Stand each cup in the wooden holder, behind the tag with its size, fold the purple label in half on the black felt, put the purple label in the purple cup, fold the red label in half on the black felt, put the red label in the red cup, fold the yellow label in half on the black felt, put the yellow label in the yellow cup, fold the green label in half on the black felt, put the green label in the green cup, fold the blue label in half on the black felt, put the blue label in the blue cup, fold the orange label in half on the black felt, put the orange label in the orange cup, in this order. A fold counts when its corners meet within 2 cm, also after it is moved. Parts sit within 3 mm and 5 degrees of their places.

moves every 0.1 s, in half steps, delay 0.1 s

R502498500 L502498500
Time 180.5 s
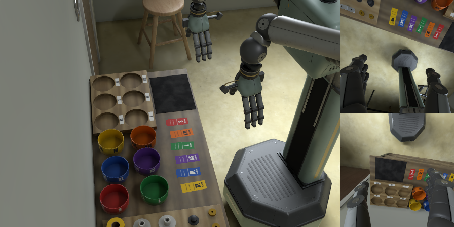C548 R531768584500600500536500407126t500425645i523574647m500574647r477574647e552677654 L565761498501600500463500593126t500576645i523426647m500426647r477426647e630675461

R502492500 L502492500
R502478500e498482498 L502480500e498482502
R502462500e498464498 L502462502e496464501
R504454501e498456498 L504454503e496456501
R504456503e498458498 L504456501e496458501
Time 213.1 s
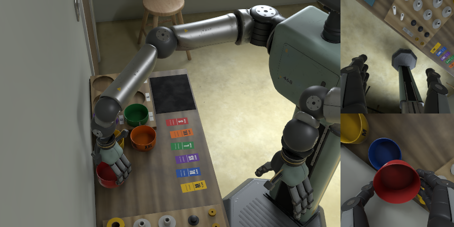C548 R454811476500600500584500445092t500444645i523549647m500553646r477549647e498717532 L578748411500600501435500576126t500576645i523426647m500426647r477426647e652663397

R488498603
R488498603
R486498603
R485498605e501490579
R486498603
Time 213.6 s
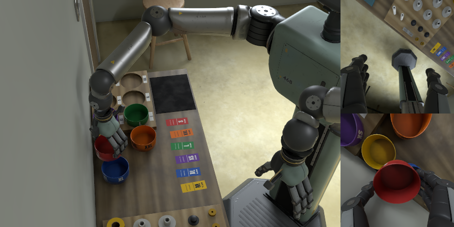C548 R450811501500600500584500445092t500444645i523549647m500553646r477549647e496716552 L578748411500600501435500576126t500576645i523426647m500426647r477426647e652663397

R486498603
R486498603
R485498605
R486496603
R486496603
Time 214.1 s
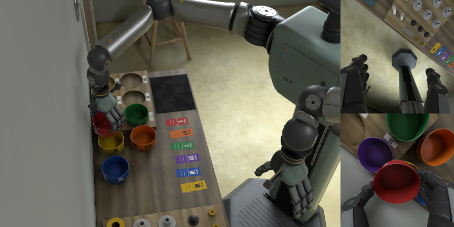C548 R445811532501600500584499445092t500444645i523549647m500553646r477549647e500715576 L578748411500600501435500576126t500576645i523426647m500426647r477426647e652663397

R486498603
R486498603500500502500
R488498601e517498539
R488498601
R486502599
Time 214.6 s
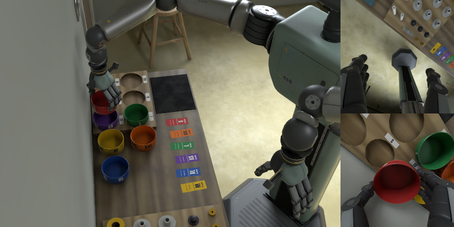C548 R441811557500600499584499446092t500444645i523549647m500553646r477549647e504716587 L578748411501600501435500576126t500576645i523426647m500426647r477426647e652663397

R488520583502500500500
R494538558
R498546532
R501540510
R502522500
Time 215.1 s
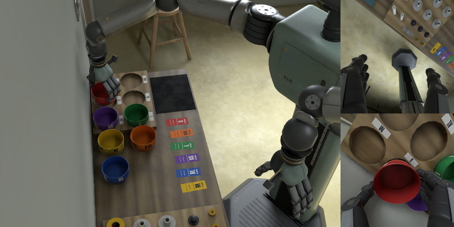C548 R438820574501600500584499446092t500444645i523549647m500553646r477549647e505719591 L578748411501600501435500576126t500576645i523426647m500426647r477426647e652662397

R504504499
hold
hold
hold
hold
R502496498
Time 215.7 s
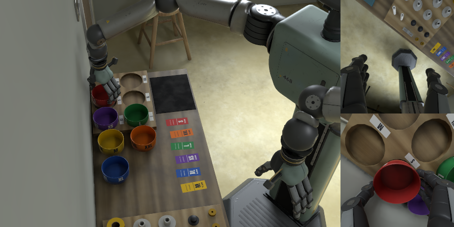C548 R438822574500600500584500446092t500444645i523549647m500553646r477549647e505720590 L578748411500600501435500576126t500576645i523426647m500426647r477426647e652662397

R501496496
hold
hold
hold
R504498501
R506502501
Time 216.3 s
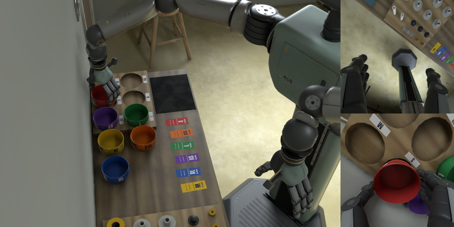C548 R438822574500600500584500446092t500444645i523549647m500553646r477549647e505720590 L578748411501600501435500576126t500576645i523426647m500426647r477426647e652662397

R506506501
R504508501
R504508499
R504508499
R502508498
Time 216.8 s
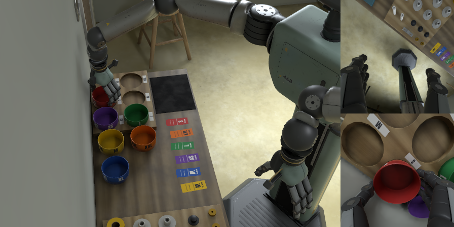C548 R439824574500600500584500446092t500444645i523549647m500553646r477549647e505721590 L578748411501600501435500576126t500576645i523426647m500426647r477426647e652662397

R502508500
R504508501
R504508501
R502508498
R502508498
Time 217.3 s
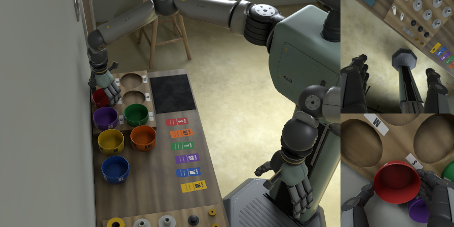C548 R438827574500600500584500446092t500444645i523549647m500553646r477549647e504723589 L578748411500600501435500576126t500576645i523426647m500426647r477426647e652662397

R504496501
hold
R502498500
hold
hold
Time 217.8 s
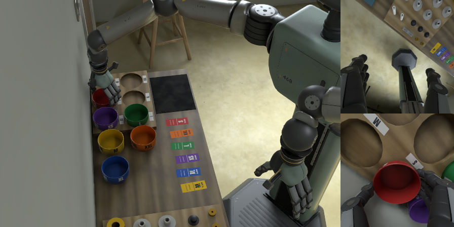C548 R438827574500600500584500446092t500444645i523549647m500553646r477549647e504723589 L578749411501600501435500576126t500576645i523426647m500426647r477426647e652662397

hold
Rt500507500i500497500m500492500
Rt500502500i500499500m500498500r500499500
Rt500499500i500501500m500501500r500501500
hold
Ri500501500m500501500r500501500
Rt500499500i500502500m500501500r500502500
Rt500497500i500504500m500503500r500504500
Rt500494500i500509500m500506500r500509500
Rt500496500r500508500
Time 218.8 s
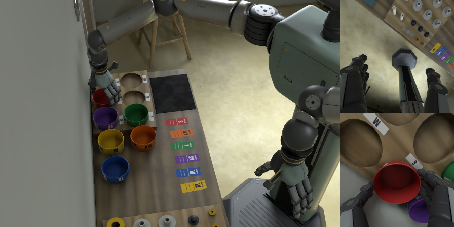C548 R438827574500600500584500446097t500441645i523552647m500556646r477552647e504723589 L578748411500600501435500576126t500576645i523426647m500426647r477426647e652662397

Rt500499500i500506500m500502500
hold
hold
R502494500
R502480500
R504464499
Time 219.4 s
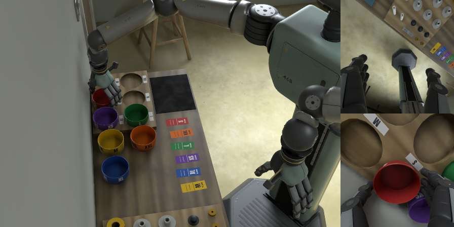C548 R438827574500600500584500446104t500438645i523560647m500560646r477559647e504722589 L578748411501600501435500576126t500576645i523426647m500426647r477426647e652662397

R504454499
R505448497
R509446479
R513450453
R517472424
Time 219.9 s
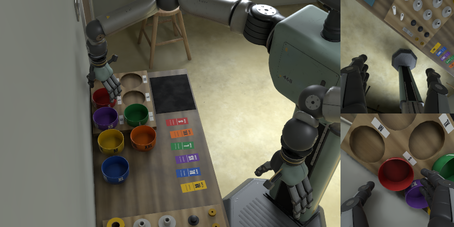C548 R439814570500600500584500446104t500438645i523560647m500560646r477559647e506718592 L578748411501600501435500576126t500576645i523426647m500426647r477426647e652662397

R520494402
R523504394500500500500
R523504392
R525504394e479496447
R524504396e477494444
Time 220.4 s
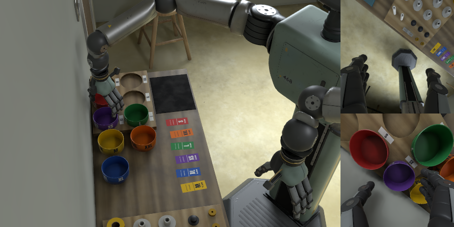C548 R444814544500600500584500446104t500438645i523560647m500560646r477559647e501717582 L578749411501600501435500576126t500576645i523426647m500426647r477426647e652662397

R522504398
R521506404
R517504424
R513500449
R509498477
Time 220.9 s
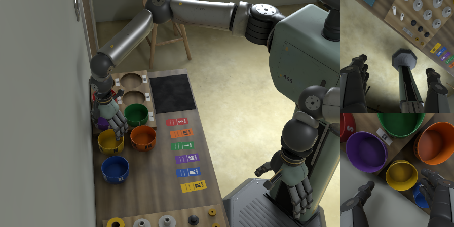C548 R449816520500600500584500446104t500438645i523560647m500560646r477559647e498718568 L578749411501600501435500576126t500576645i523426647m500426647r477426647e652662396

R505496495
hold
R502498500
hold
hold
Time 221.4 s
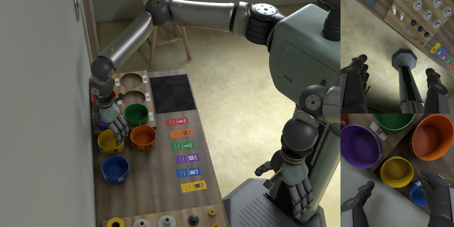C548 R449815518500600500584500446104t500438645i523560647m500560646r477559647e497718568 L578748411500600501435500576126t500576645i523426647m500426647r477426647e652662396

R504508501t500497500i500503500m500503501r500504500
R504526503
R504540503
R504546501
R504544501
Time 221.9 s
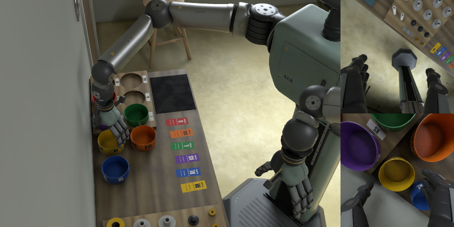C548 R450821518500600500584500446110t500436645i523562647m500563647r477563647e497720567 L578748411500600501435500576126t500576645i523426647m500426647r477426647e652662396

R504538501
R504524501
hold
hold
Rt500502500m500501500
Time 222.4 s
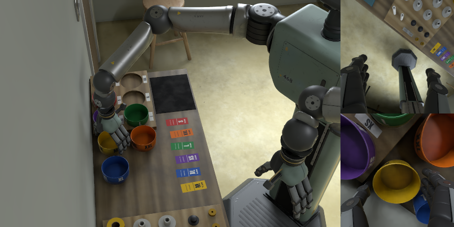C548 R450829518500600500584500446110t500435645i523562647m500563647r477563647e497724565 L578748411500600501435500576126t500576645i523426647m500426647r477426647e652662396

R502498498t500506500i500497500m500497500r500497500
Rt500509500i500494500m500493500r500493500
Rt500511500i500491500m500490500r500490500
Rt500509500i500489500m500489500r500489500
Ri500489500m500489500r500489500
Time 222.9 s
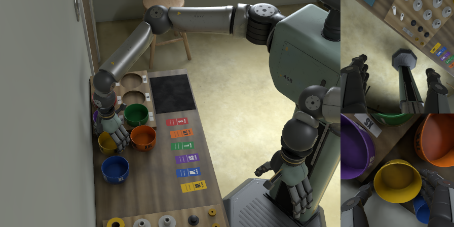C548 R450829518500600500584500446094t500444645i523555647m500556647r477555647e497724565 L578748411500600501435500576126t500576645i523426647m500426647r477426647e652662396

Rt500497501i500502500m500499500r500501500
Rt500502501i500503500m500499500r500503500
Rt500509502i500500501m500498501r500500501
R502484500i500497500
R504462501t500512500i500493500m500491500r500493500
R503436505t500509500i500493500m500489501e501466510
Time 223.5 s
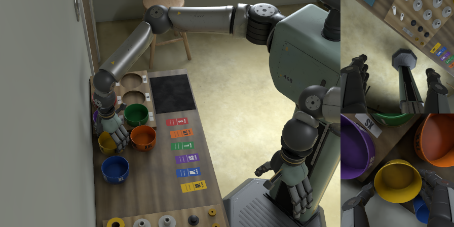C548 R450828518500600500584500446093t500445646i523553647m500557647r477552647e497724565 L578748411501600501435500576126t500576645i523426647m500426647r477426647e652662396

R503420508t500509500
R498428532t500510500i500495500m500490500
R491452563m500491500r500496500
R486476589
R482490599
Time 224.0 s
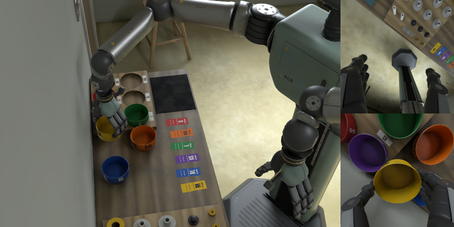C548 R449812525500600500584500446092t500445645i523550647m500555647r477550647e499716574 L578749411500600501435500576126t500576645i523426647m500426647r477426647e652662396

R482498600
R484498601
R484498599
R484498599
R484498601
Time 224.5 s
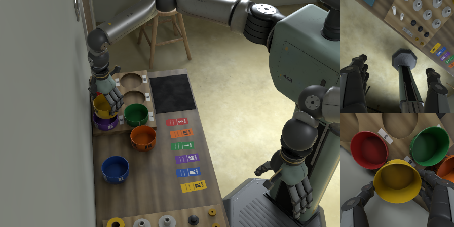C548 R443811552500600500584500446092t500445645i523551647m500555646r477550647e504717588 L578748411501600501435500576126t500576645i523426647m500426647r477426647e652662396

R484498601
R484498601
R484498601
R484498599
R484498599
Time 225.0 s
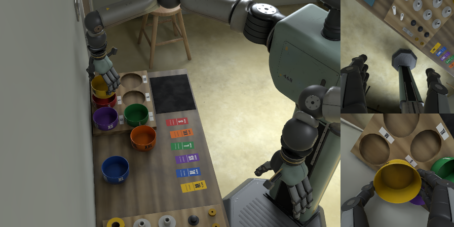C548 R438812580500600499584499446092t500445645i523551647m500555646r477550647e507718594 L578748411500600501435500576126t500576645i523426647m500426647r477426647e652662396

R486512587
R491532567e484522471
R496544540e487524474
R500542516e491524481
R502530502
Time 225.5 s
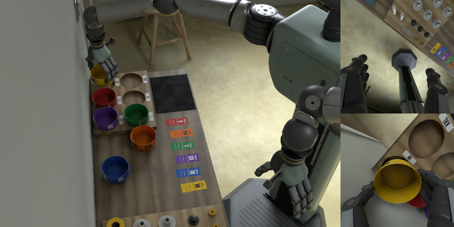C548 R434818600500600500584500446092t500445645i523551647m500555646r477550647e505722590 L578749411501600501435500576126t500576645i523426647m500426647r477426647e652663397

R504512499
hold
hold
R504498501
hold
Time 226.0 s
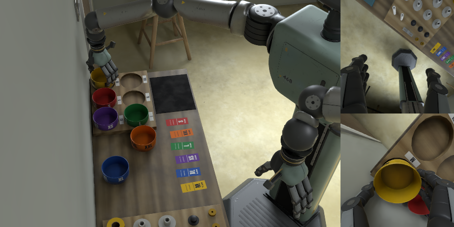C548 R434822601500600500584500446092t500445645i523551647m500555646r477550647e504725588 L578748411500600501435500576126t500576645i523426647m500426647r477426647e652662397

R504500501
R504502501
R504506501
R504508501
R504508499
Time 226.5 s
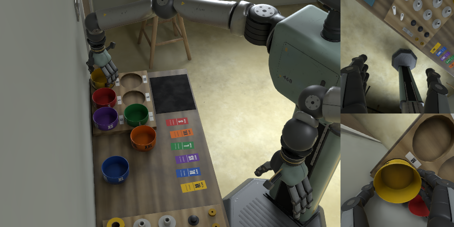C548 R434824601500600500584500446092t500445645i523551647m500555646r477550647e504726588 L578748411501600501435500576126t500576645i523426647m500426647r477426647e652662397

R504508499
R504508499
R504508499
R504508499
R504508501
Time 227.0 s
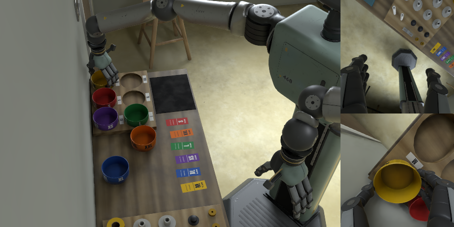C548 R434827601500600500584500446092t500445645i523551647m500555646r477550647e504727587 L578748411501600501435500576126t500576645i523426647m500426647r477426647e652662397

R504496499
hold
R502498500
hold
hold
